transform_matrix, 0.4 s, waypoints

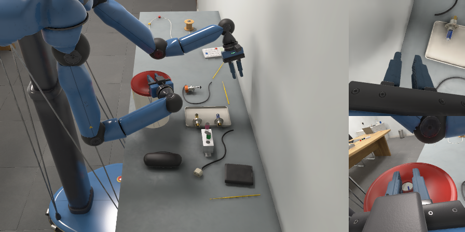R 308 84 235, -38 92 -11, 93 38 -2, 23. L 695 170 186, 27 -40 -88, -96 -11 -24, 23. Base. Camera 380 -1155 1096, 1 75 -66, 100 -2 0
right matrix: -0.025 0.925 -0.379 0.308 0.113 0.379 0.919 0.084 0.993 -0.020 -0.113 0.235; gripper: 0.023
left matrix: -0.006 -0.964 0.266 0.695 -0.909 -0.105 -0.402 0.170 0.416 -0.245 -0.876 0.186; gripper: 0.023
base: 0.000 0.000 0.000

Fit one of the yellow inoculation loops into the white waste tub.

right matrix: 0.174 0.983 -0.065 0.406 0.324 0.005 0.946 -0.011 0.930 -0.186 -0.318 0.246
left matrix: -0.006 -0.964 0.266 0.695 -0.910 -0.105 -0.402 0.170 0.416 -0.245 -0.876 0.186; gripper: 0.024
